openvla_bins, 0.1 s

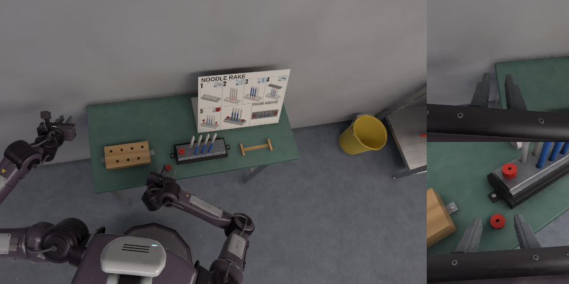R -200 123 1294, 13 -45 88, 94 35 4, 47. L -552 -85 1113, -11 -51 85, 99 5 15, 21. Base. Camera 1334, 16 -33 -93

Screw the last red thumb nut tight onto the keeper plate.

128 126 136 128 128 128 97 128 128 128 128 128 128 48 128 128 128
